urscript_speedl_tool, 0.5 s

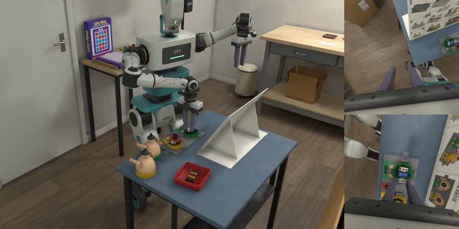R 109 920 1575, 0 100 0, 79 0 -61, 33. L 401 665 1880, 0 100 0, -76 0 -65, 42. Base. Camera 979, 1 47 88, 100 -2 0

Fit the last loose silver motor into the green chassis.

speedl(in_tool([0.002, -0.001, 0.013, 0.00, 0.00, 0.00]), a=5) # right
rq_move(207) # right
speedl(in_tool([0.000, 0.000, 0.000, 0.00, 0.00, 0.00]), a=5) # left
rq_move(172) # left
set_base([0.000, 0.000, 0.000])
